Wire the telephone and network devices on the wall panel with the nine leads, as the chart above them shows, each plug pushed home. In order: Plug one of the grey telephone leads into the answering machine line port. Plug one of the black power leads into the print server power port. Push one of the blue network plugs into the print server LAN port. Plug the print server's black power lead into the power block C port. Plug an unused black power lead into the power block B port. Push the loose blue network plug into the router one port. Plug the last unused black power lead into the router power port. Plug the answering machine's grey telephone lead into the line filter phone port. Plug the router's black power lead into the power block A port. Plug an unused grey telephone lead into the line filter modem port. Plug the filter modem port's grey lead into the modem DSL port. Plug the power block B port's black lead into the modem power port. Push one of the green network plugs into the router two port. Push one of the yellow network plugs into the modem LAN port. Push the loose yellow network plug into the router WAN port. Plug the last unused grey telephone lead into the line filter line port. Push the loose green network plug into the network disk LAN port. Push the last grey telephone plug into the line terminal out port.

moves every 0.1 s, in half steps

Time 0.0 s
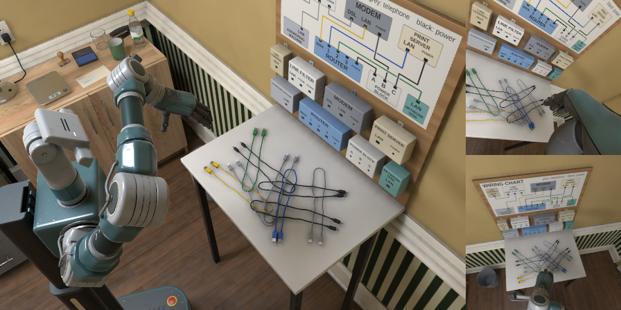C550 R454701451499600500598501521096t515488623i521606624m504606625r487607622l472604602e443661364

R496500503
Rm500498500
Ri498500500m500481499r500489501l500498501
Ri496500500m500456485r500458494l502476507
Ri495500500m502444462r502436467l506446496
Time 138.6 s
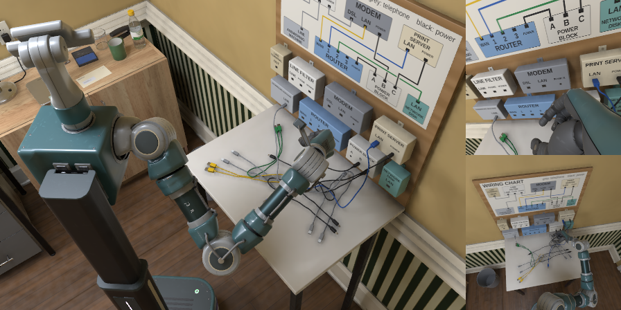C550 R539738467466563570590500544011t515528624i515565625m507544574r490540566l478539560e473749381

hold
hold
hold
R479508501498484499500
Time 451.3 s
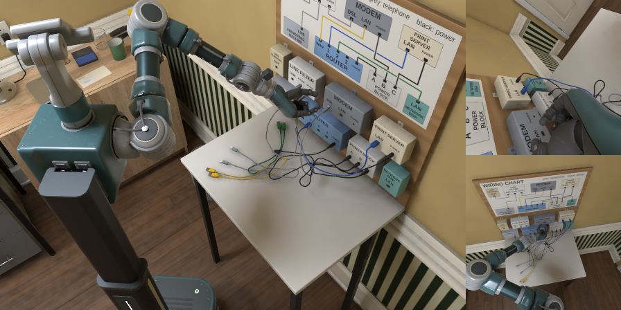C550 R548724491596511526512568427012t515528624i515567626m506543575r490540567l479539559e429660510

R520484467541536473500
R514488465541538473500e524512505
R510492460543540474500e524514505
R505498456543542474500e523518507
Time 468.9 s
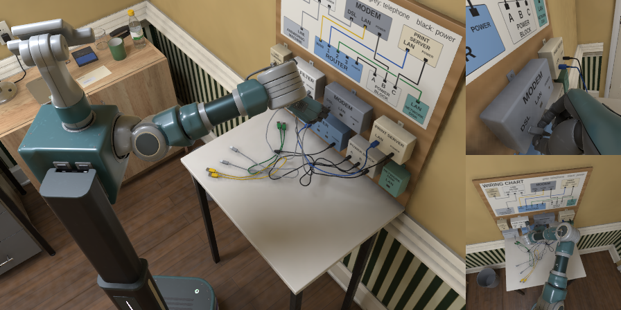C550 R558749507559566546562500421002t515534624i516559626m507543574r490540566l478539560e515666443

Rt501507498i501491497l501500499
Rt502516494i503483493m500500497r500500497l501500497
Rt502524491i504478489
Ri504479490m500500497r500500497
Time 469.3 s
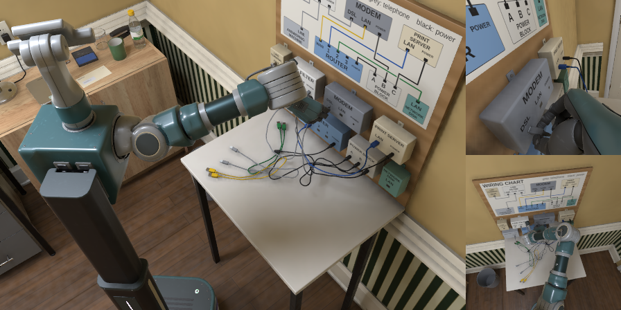C550 R558749507559566546562500421000t515535624i517557625m507543572r490540564l479539557e515666443

Rm500500497r500500497l501500497
Rt502521492i502478490m500500497
Rm500500497r500500497
Rm500500497r500500497l500500498
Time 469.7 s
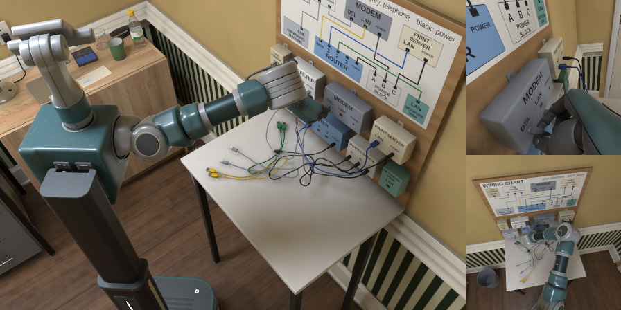C550 R558749507559566546562500421000t515536624i516557625m507544568r490540560l480539554e515666443

hold
Rm500500497r500501498l500501498
hold
R498498499t504531486i506469484m500500497l500501499
R499500502t505534483i507466481m500501498r499501499l500501499
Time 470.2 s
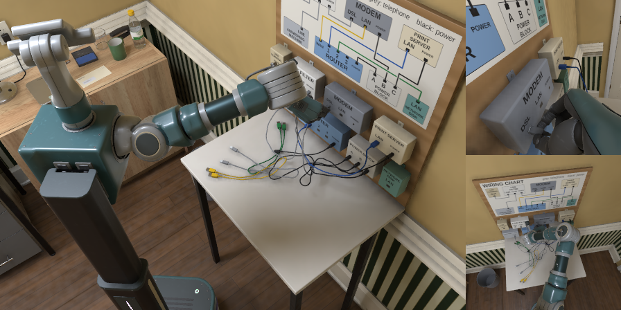C550 R558749507559566546562500421000t515536624i516557625m507544564r491540558l479540552e515666444

R500500504t505535482i507465480
R501500507m500501499l500501499
R501498507r500501499
Rl500501499
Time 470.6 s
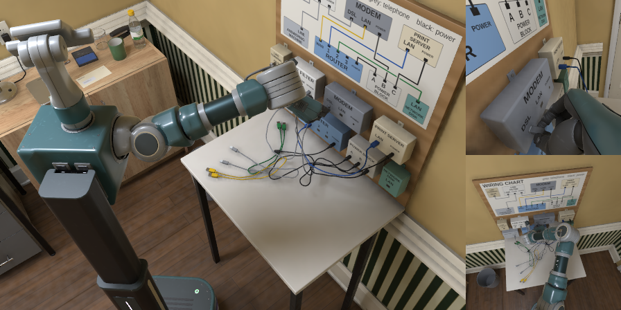C550 R558749507559566546562500421000t514537624i516558626m507545563r490541557l478541551e515666444

hold
Rr500502499
hold
R503500508
R505500513
R506500516
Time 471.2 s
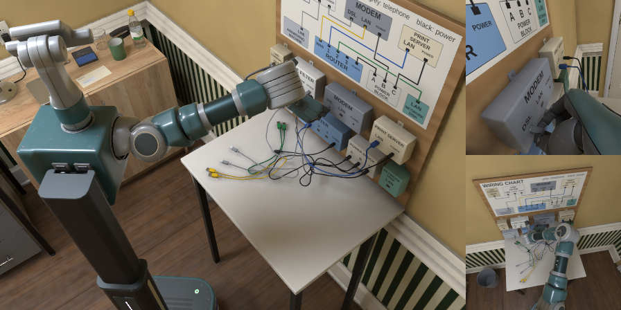C550 R558749507559566546561500421000t514538623i516558626m507545563r490543556l478542551e515666445

hold
hold
R503500512
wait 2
R500498504
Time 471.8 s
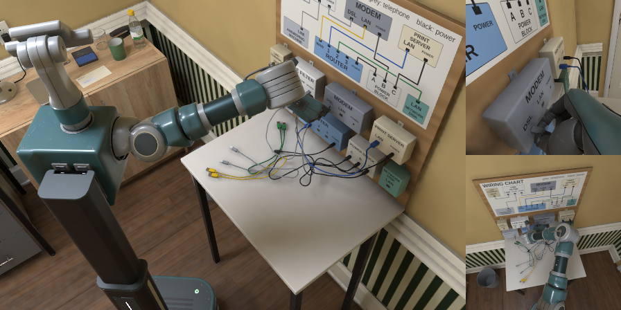C550 R559749508560566546561500421000t514538623i516558626m507545563r490543556l478542551e515667446

R495498497
R493498497
R493498497
hold
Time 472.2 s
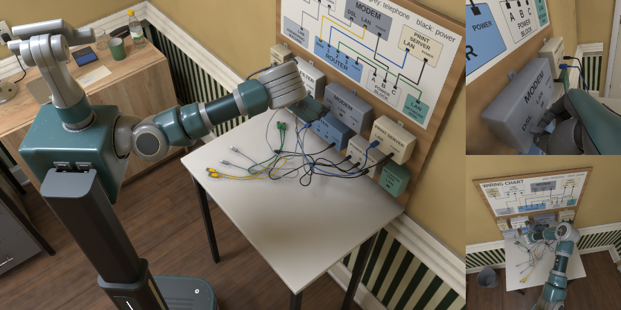C550 R558749507559566546562500421000t515537624i516558626m507545563r490543556l478542551e515666444

hold
Rt504526488i505471486
Rt501509497i501490497
Rt500499500i500501500
Rt500499500i500501500
Rt500498500i500501500
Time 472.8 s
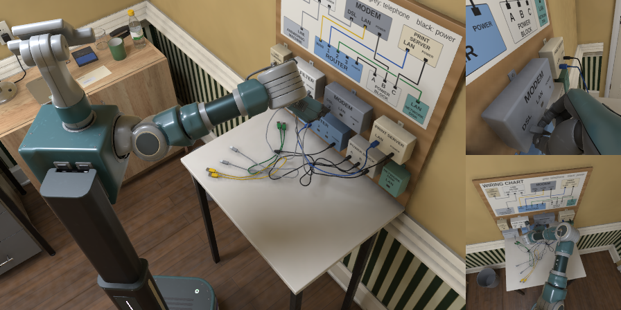C550 R558749507559566546562500421001t515536624i516560626m507545563r490543556l478542551e515666444

Rt500498500i500501500
Rt499494500i499504499m500500502r500499501l500499501
Rt500495500r500499502
Rm500499507r500498506l501498505
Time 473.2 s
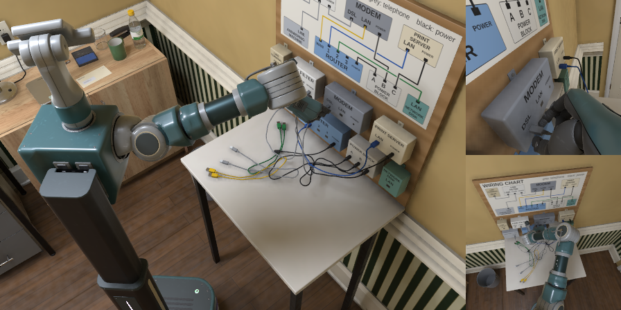C550 R558749507559566547562500421007t515532624i516563626m507545564r490543556l478541551e515666444

Rm500499504r500499504l500499504
R495496496m499499507r500498507l501499506
R485490489t500499501i500499500m499500505
R473482478m499500505r500499504l501499504
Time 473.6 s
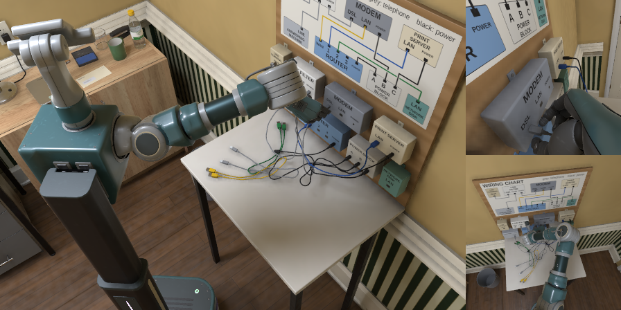C550 R557749507559566546562500421010t515530624i515565625m506543571r490540564l479540557e515665443

R459472470l500500502
R447468462t500499500i500501500r500500501l500500501
R437468455i500501500m500500501
R431472450e484456483
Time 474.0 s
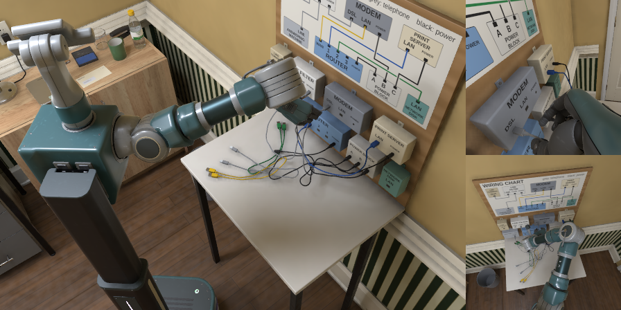C550 R547743499559566547562500422011t515529625i515565626m506544574r490540566l479539559e513659438

R425476447
R425480449
R435490456
R450500465
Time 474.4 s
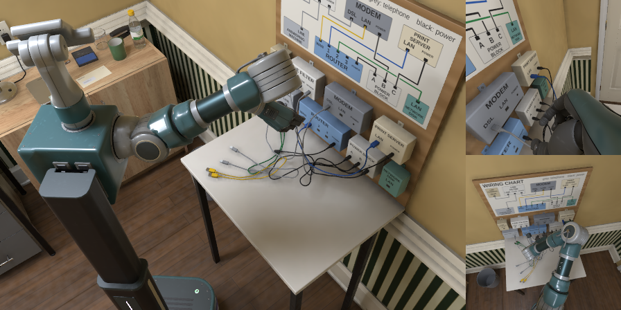C550 R534739490559566547562500422011t515528624i515566626m506543574r490540566l479539559e511652436

R477512487
R500520504
R509516509
hold
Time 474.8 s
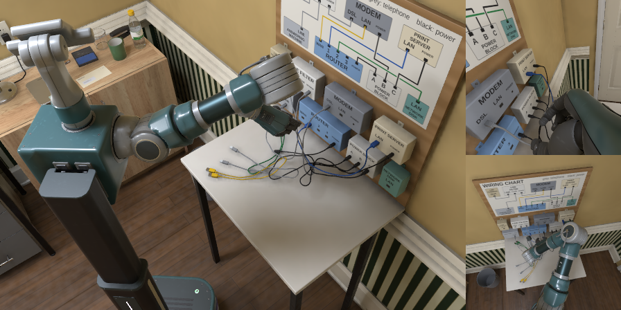C550 R531742488559566546562500421011t515528624i515566626m506543574r490540566l479539559e512655437

hold
hold
hold
hold
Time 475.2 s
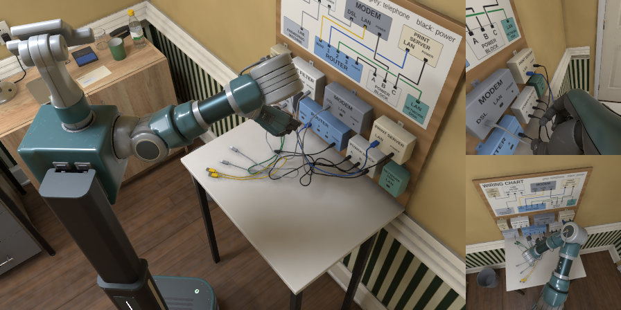C550 R531742489559566546562500421011t515528624i515566626m506543574r490540566l479539559e512655437

R496500498499500502500
R494504495500502504500
R489510490500506509500e497494501
R484518488500508513500e497494505
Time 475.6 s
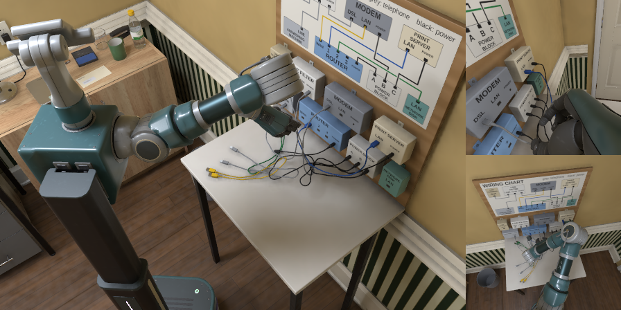C550 R531743488558567546561501421011t515528624i515566626m506543574r490540566l479539559e512655437

R480524486501510516500e498496504
R475528482501512521500e497498501
R468534478501516527500e497494501
R458536476501520531500e496494503
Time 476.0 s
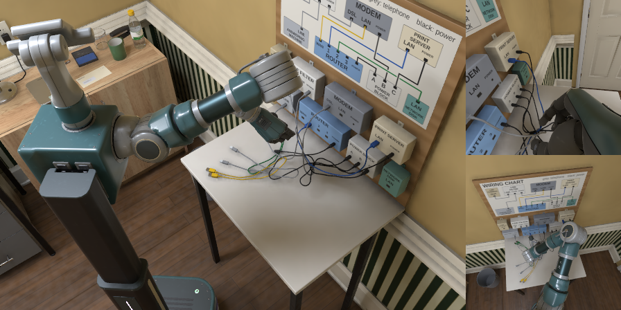C550 R525749484551576541552511415011t515528624i515566626m506543574r490540566l479539559e511654437

R450538474502524534500e496494503
R444538474503528537500e496492503
R435536474504532537500e496492503
R427534477505536540500e496494503
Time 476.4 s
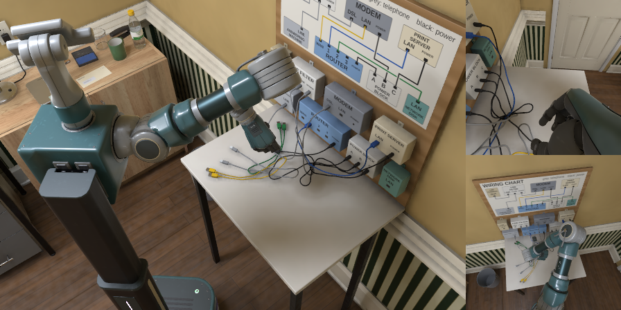C550 R514758479538586534530523407011t515528624i515566626m506543574r490540566l479539559e511653439

R419530480508542544500e493488501
R411524487510546545500e492486503
R406520493511550543500e494488504
R403512503509556542500e496494505
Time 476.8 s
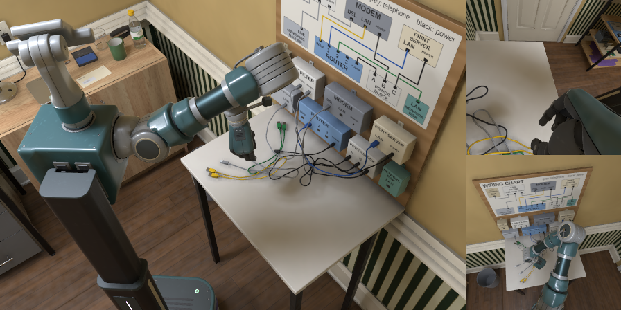C550 R496764476522593530490532406011t515528624i515566626m506543574r490540566l479539559e509650440

R404504512509560542500e496494503
R405498524512564541500e496492503
R411492533511570538500e496492503
R420486544510572536500e496494503
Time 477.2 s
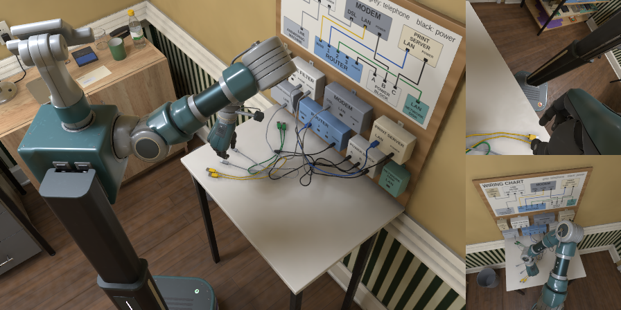C550 R476764480509595529441529425011t515528624i515566626m506543574r490540566l479539559e508648442

R431482554510574531500e497496501
R443480559509578528500e497496501
R457478564508580526500e496494500
R471478566507580523500e496494498
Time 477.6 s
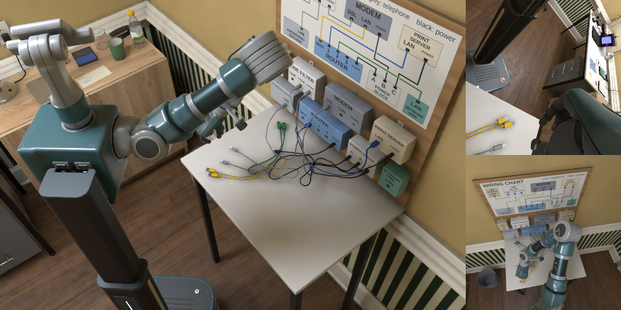C550 R464760493507595530406517470011t515528624i515566626m506543574r490540566l479539559e506646444

R485480566504580520500e498498499
R498484561500580518500e500500500
R511486556498578514500e499500502
R521490550497576512500e499498502
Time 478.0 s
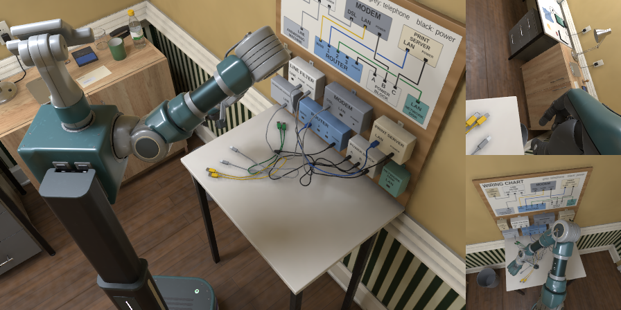C550 R463757504511596525402506520011t515528624i515566626m506543574r490540566l479539559e505644446

R527494541496574509500
R530498530493570506500
R534500522491566505500
R533502514489562504500
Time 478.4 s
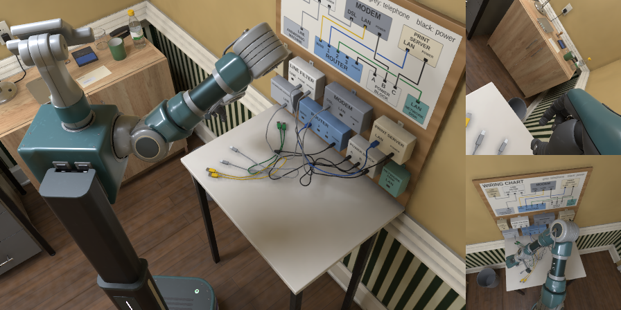C550 R471757512516598511429504571011t515528624i515566626m506543574r490540566l479539559e503643447

R532502506490558502500e497498501
R531504499488552501500e502500496
R529504494488546501500
R525504490489542499500
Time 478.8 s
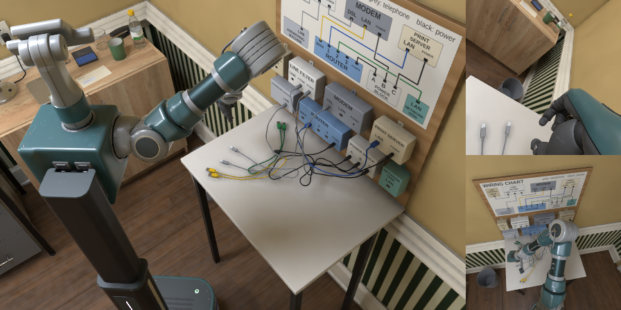C550 R478758513516599496461510591011t515528624i515566626m506543574r490540566l479539559e503642448

R519504489489536499500
R514504489491530500500
R513502491494524499500e499500502
R510502489494518499500e503504499
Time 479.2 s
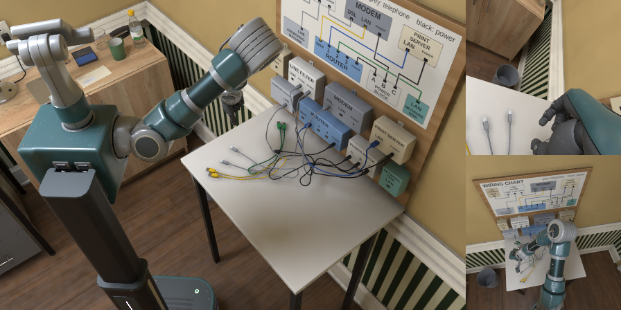C550 R482759510514598486483516597011t515528624i515566626m506543574r490540566l479539559e502641449

R504502491496512500500e502502501
R501500494498506499500
hold
hold
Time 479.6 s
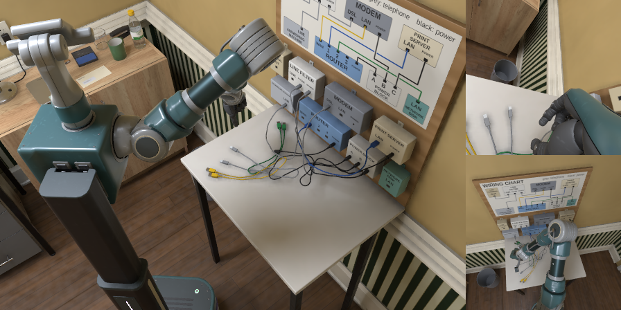C550 R483759509514598484488518598011t515528624i515566626m506543574r490540566l479539559e502641448

R496500498500500500500
R497500501
R496498503
R494498508504500502500
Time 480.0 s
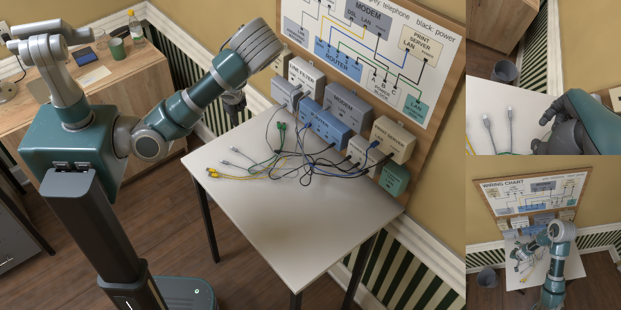C550 R483759510514598483488518598011t515528624i515566626m506543574r490540566l479539559e502641449

R490498513505500503500e519524487
R490498517507500503500e526534481
R491496524508500502500e531542481
R488494530510502502500e534548480
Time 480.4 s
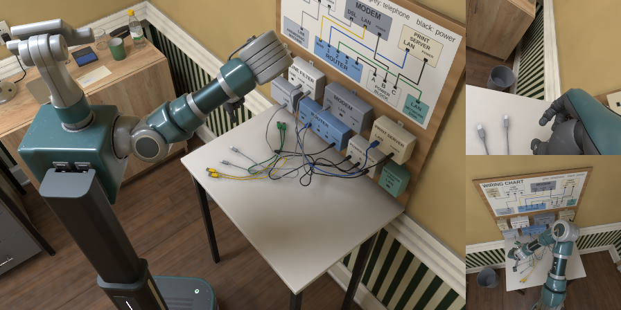C550 R481758515511599489488513598011t515528624i515566626m506543574r490540566l479539559e507647446

R489492532511502505500e533554476
R490488535513504506500e536564471
R494484537514506507500e536570466
R496480536514506507500e535582463
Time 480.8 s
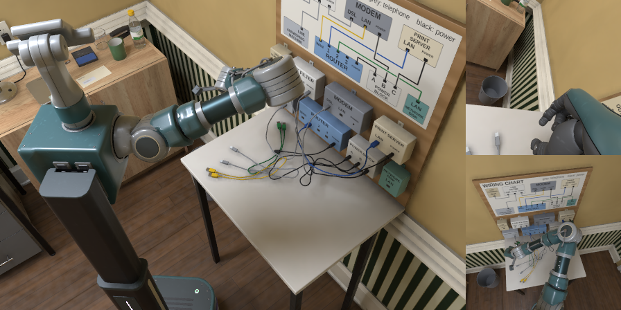C550 R480757522507600496490505599011t515528624i515566626m506543574r490540566l479539559e514660441

R502478534514508509500e532590460
R508476530514510509500e527596457
R517476526513512510500e520604457
R524476520510514511500e515608454
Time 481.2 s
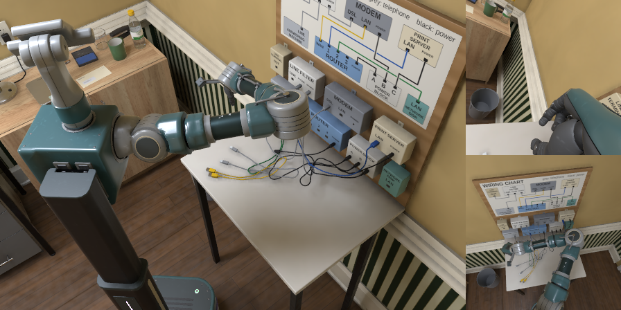C550 R482751530499600506499494600011t515528624i515566626m506543574r490540566l479539559e519679433

R532476513509516513500e508614455
R536480504507516514500e496614456
R543486494505516513500e487616456
R544490486504516515500e478616457
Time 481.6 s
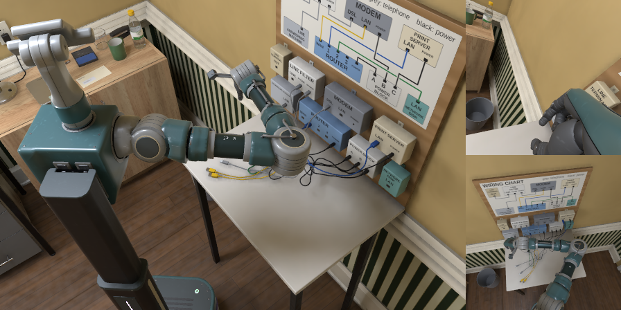C550 R489748531492599510509490599011t515528624i515566626m506543574r490540566l479539559e519702423

R547496476503516517500e469612457
R547504467502514519500e462604458
R545512457500514520500e454602461
R543518452500512520500e450594465
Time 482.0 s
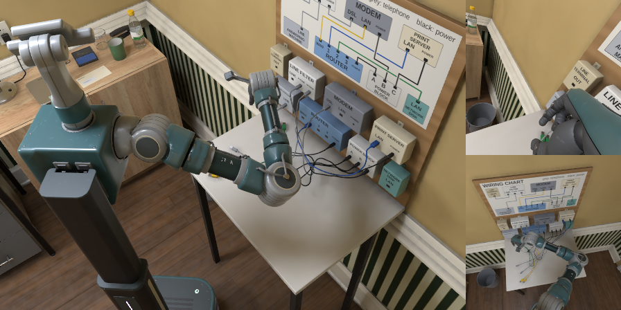C550 R500749524477596514523492597011t515528624i515566626m506543574r490540566l479539559e511725415

R537522449500510520500e448584469
R532528446498510519500e447574473
R526530446498510519500e445566476
R518530447500508518500e446558479
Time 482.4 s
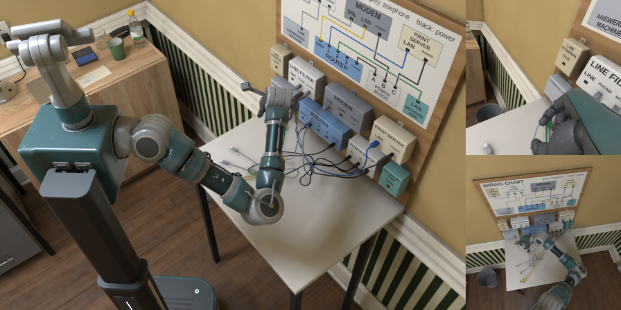C550 R506754514466593515530495595011t515528624i515566626m506543574r490540566l479539559e500741409

R513530449499506517500e450550483
R509526453499504515500e455542488
R505522461500502513500e462534491
R505520467500502509500e468526492
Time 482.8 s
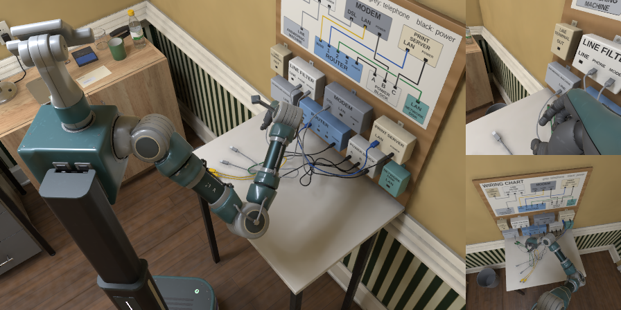C550 R508760504456588517533499594011t515528624i515566626m506543574r490540566l479539559e490750405

R501516474499502506500e476518495
R500512482500502504500e484512497
R498506490e492506498
R497502496499500502500
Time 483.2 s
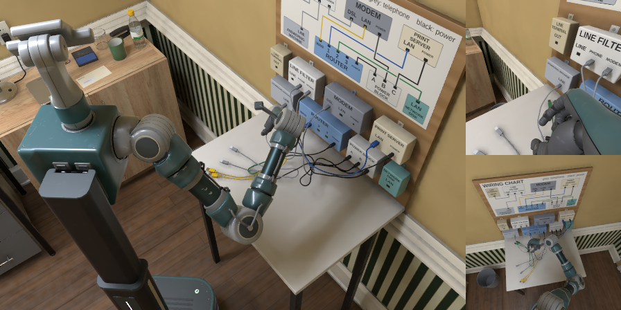C550 R508762501453587518535500594011t515528624i515566626m506543574r490540566l479539559e486754404

hold
hold
hold
R498512514
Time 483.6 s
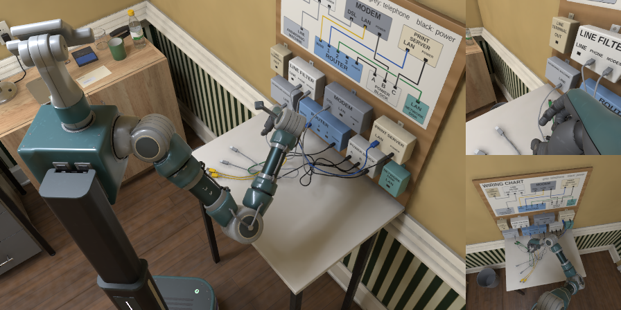C550 R508762501453587517534500594011t515528624i515566626m506543574r490540566l479539559e486753404

R499526530
R503540546499508497500
R505550555498516495500
R508562559497526492500
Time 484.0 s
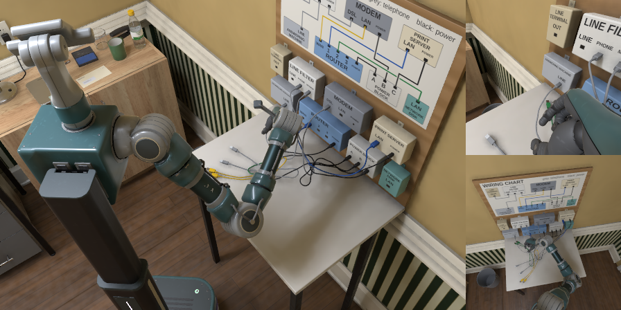C550 R509770509455587519539501592011t515528624i515566626m506543574r490540566l479539559e486755409

R514572560497532492500
R523578550497536492500
R531582537495536491500
R533580515497528492500
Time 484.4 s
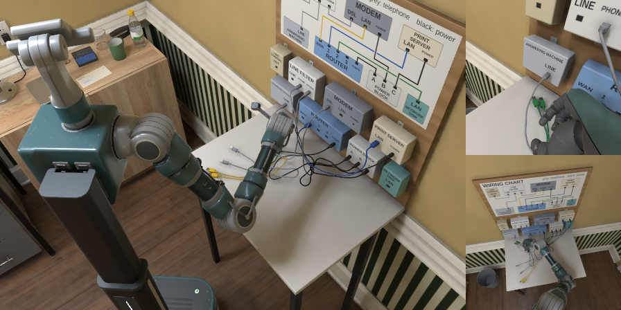C550 R515786520465590525559501580011t515528624i515566626m506543574r490540566l479539559e481761416

R530572497498520495500
R524556487498512495500
R518540486
R510522489
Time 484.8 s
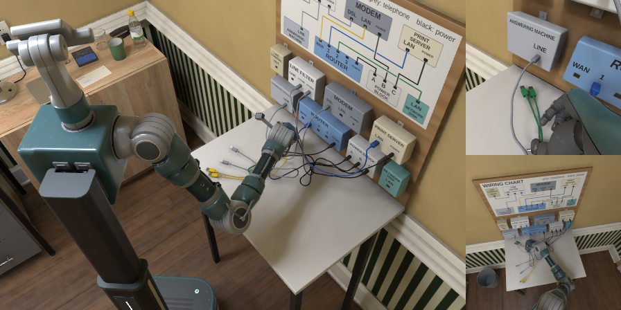C550 R521799519470592527567500574011t515528624i515566626m506543574r490540566l479539559e477763417

hold
hold
hold
hold
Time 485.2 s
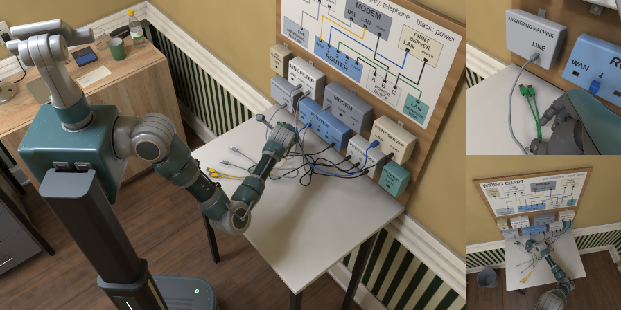C550 R521800519470592527567500574011t515528624i515566626m506543574r490540566l479539559e477763416

hold
hold
R496506489
R495514478501502503500
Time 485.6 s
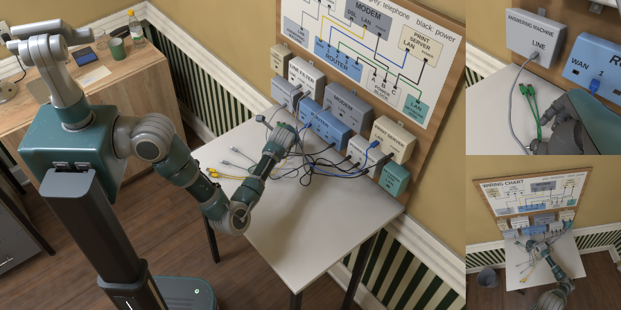C550 R521800518471592527567500574011t515528624i515566626m506543574r490540566l479539559e477763416

R494524480
R497528488502502501500
R497526496500502500500
R496522498i500499500
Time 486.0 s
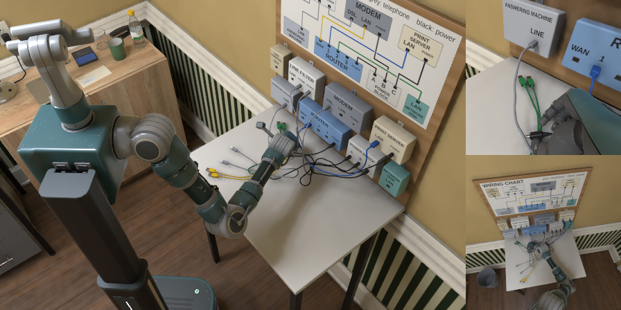C550 R521806515470591528568500573011t515528624i515566626m506543574r490540566l479539559e475764414

R496516500
R498512499
R498506499
hold
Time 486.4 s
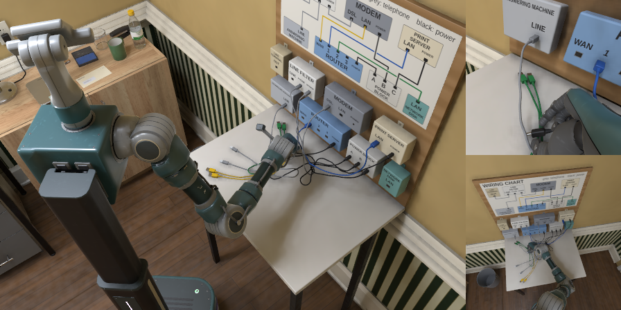C550 R520809515470591528568500573011t515529624i516565626m506543574r490540566l479539559e474764414

hold
hold
hold
hold
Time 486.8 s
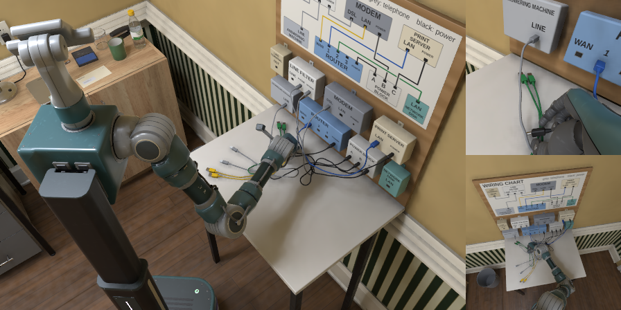C550 R520809515470591528568500573011t515529624i516565626m506543574r490540566l479539559e474765414

hold
R498500499
hold
hold
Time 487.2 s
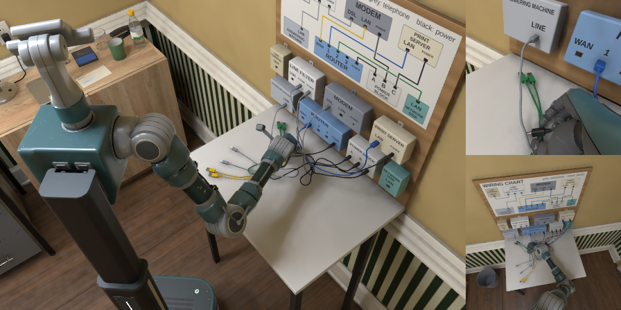C550 R520809516470591528568500573011t515529624i516565626m506543574r490540566l479539559e474765415

hold
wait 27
Rt501499500
hold
hold
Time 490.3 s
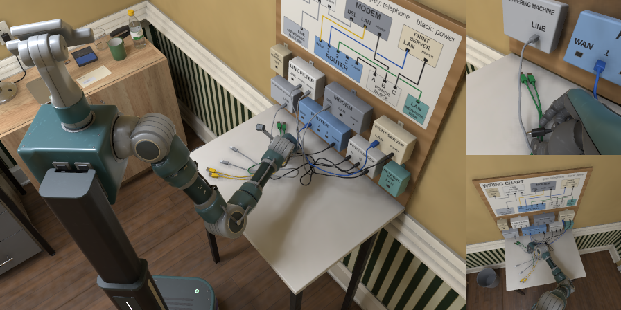C550 R520809516470591528568500573011t516528624i516565626m506543574r490540566l479539559e474765415

R497498496506500496500t500499500
R495498496511500492500t500502500i500497500
Rt499505500i500495500
R496500498i500494500
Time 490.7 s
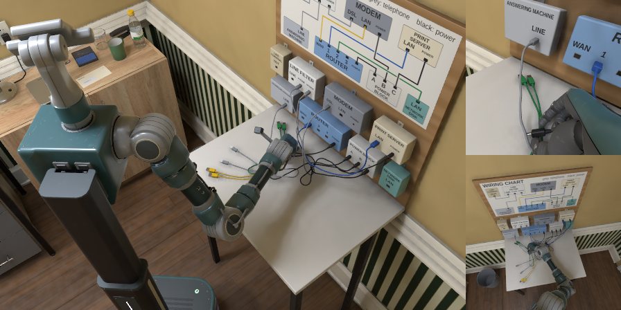C550 R520809515473591532568495573009t516529624i516564626m506543574r490540566l479539559e472765413

Rt499504500i500494500
Rt500504500i501494500
Rt500499500i501494500
Rt500505499i501493498m500500499
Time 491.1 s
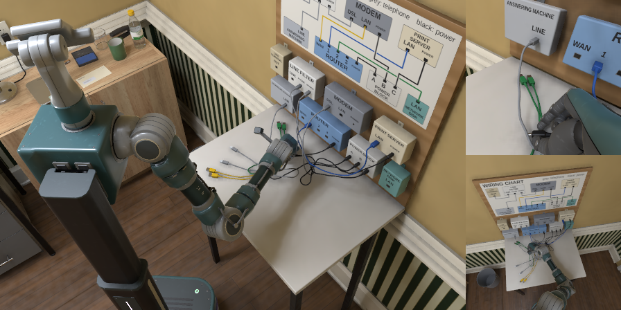C550 R520809515473591532568495573002t515533625i516558626m506543574r490540566l479539559e472765413

Rt501515495i502485494m500500497r500501498l500500498
Rt502523492i504479490r500500497
Rt502524491i504479490m500500497l501500497
Rm500500497r500500497
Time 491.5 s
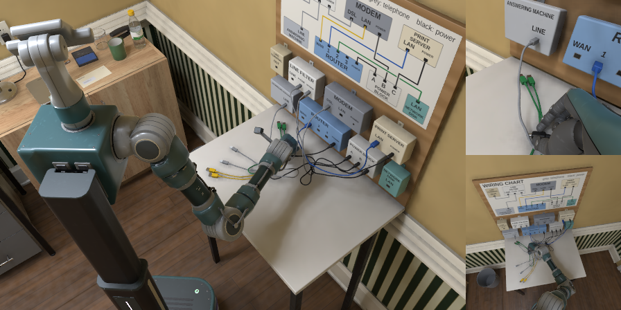C550 R520809515473591532568495573000t515534624i516554625m506544572r490540563l479539557e472765413

R498500499i504480491m500500497r500500497l501501498
R498502499t503519493i503484493m500500497l500500498
R499496502i503483492m500500497r500500497l500500498
R498486504
